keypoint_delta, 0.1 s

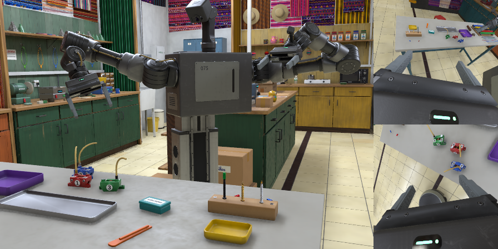R -324 132 1262, 41 81 -42, -90 28 -33, 110. L 323 -1 1383, -62 43 -65, -73 0 69, 110. Camera 347, 0 15 99, 100 2 0

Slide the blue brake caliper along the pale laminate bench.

R516504475464533483445509542 L500500500501501500500501500
